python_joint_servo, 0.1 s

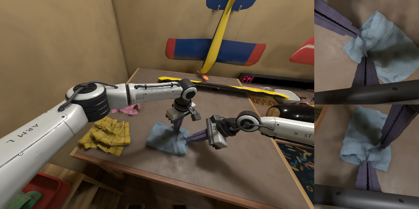R joints 76 68 -103 116 -84 39 -39, 400 -163 802, 13 57 -81, 98 -22 0, 2. L joints 82 -9 -95 64 85 -83 -75, 457 -103 820, 0 0 -100, -53 85 0, 2. Torso joints 335. Base. Head 0 45. Camera 151 0 1307, 71 0 -71, 0 -100 0
right.servo_j([1.324, 1.179, -1.792, 2.029, -1.465, 0.676, -0.684])
right.gripper.move(0.002)
left.servo_j([1.435, -0.149, -1.660, 1.110, 1.481, -1.451, -1.308])
left.gripper.move(0.002)
torso.move(0.335)
base.move(0.000, 0.000, 0.000)
head.move(0.002, 0.786)

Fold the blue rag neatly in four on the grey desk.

right.servo_j([1.354, 1.180, -1.786, 2.044, -1.481, 0.723, -0.642])
right.gripper.move(0.000)
left.servo_j([1.455, -0.115, -1.643, 1.163, 1.489, -1.473, -1.224])
left.gripper.move(0.000)
head.move(0.005, 0.785)
